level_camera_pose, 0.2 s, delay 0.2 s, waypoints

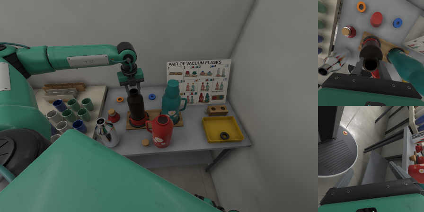R 129 741 42, -68 68 29, -44 -68 58, 110. L -129 482 495, -1 100 0, 95 1 31, 43. Base. Head 27 50. Camera 735, 0 77 64, 100 0 0
R532685261432568529456432558110 L468621374499600500595501531043 B500500500 E500500

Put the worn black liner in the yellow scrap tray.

R533685260432568529456431558110 L471593372500600500595500530033
